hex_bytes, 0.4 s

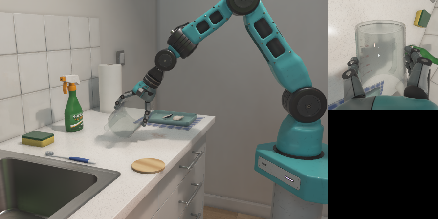R -118 285 1114, -56 83 7, -82 -56 14, 100, tips 0 -62 122, 19 50 123, 0 53 123, -19 55 122. Camera 395, 0 24 97, 100 0 0

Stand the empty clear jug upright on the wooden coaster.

A507486EC86866249830E800800800800800800800800800800800800
